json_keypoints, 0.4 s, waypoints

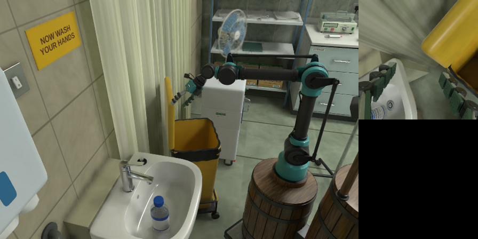R 719 392 1149, 37 50 -78, 7 -85 -52, 85. Camera -337 1123 1937, 67 -47 -57, -58 -81 -2
{"arm": {"points": [674.1, 331.5, 1242.8, 715.0, 436.7, 1176.4, 722.2, 347.2, 1122.0]}}

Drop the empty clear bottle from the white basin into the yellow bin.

{"arm": {"points": [542.4, 411.5, 1231.2, 575.6, 516.1, 1159.7, 604.0, 424.7, 1116.4]}}
